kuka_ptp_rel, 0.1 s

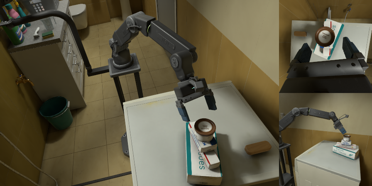R joints -24 46 55 -12 41 19, 655 215 1094, 63 13 -76, 20 -98 0, 92. Camera 1078 9 1635, -73 4 -68, 18 97 -14

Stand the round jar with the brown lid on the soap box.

PTP_REL {A1 -0.11, A2 -3.92, A3 4.95, A4 -0.40, A5 -0.98, A6 0.54}
